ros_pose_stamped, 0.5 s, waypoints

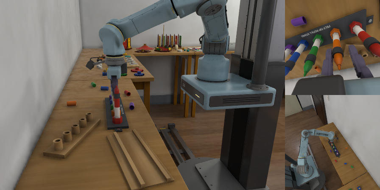R 546 236 112, 0 0 -100, 12 99 0, 33. Base. Camera 595 1098 361, -16 -94 -30, -99 17 0
pose: {position: {x: 0.5459, y: 0.2359, z: 0.1119}, orientation: {x: -0.061, y: -0.998, z: -0.001, w: 0.000}}
gripper: {position: 0.0328}
base: {forward: 0.0000, left: 0.0000, turn_left: 0.000}

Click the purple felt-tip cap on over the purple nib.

pose: {position: {x: 0.5435, y: 0.2285, z: 0.1556}, orientation: {x: -0.043, y: -0.999, z: 0.001, w: -0.008}}
base: {forward: 0.0000, left: -0.0001, turn_left: 0.000}
